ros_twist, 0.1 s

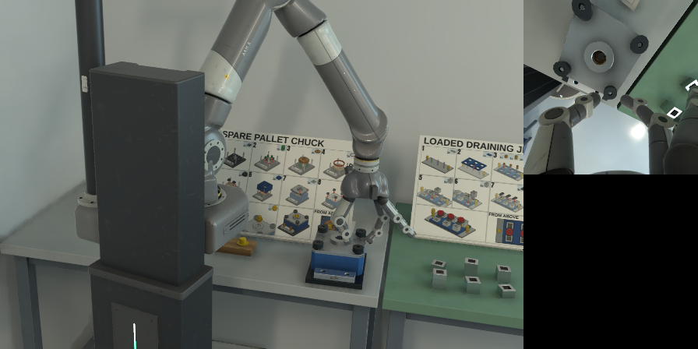R 366 -294 870, 0 0 -100, 65 -76 0, 34, tips 0 -30 176, 30 125 157, 0 27 178, -30 122 159. Base. Camera -1125 -732 1575, 85 41 -34, 44 -90 3

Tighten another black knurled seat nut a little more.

twist: {linear: {x: 0.000, y: -0.001, z: -0.016}, angular: {x: 0.00, y: 0.00, z: 0.00}}
gripper: {position: 0.034}
thumb: {thumb_x: 0.000, thumb_y: 0.000, thumb_z: 0.000}
index: {index_x: 0.000, index_y: 0.000, index_z: 0.000}
middle: {middle_x: 0.000, middle_y: 0.000, middle_z: 0.000}
ring: {ring_x: 0.000, ring_y: 0.000, ring_z: 0.000}
cmd_vel: {linear: {x: 0.000, y: 0.000}, angular: {z: 0.00}}
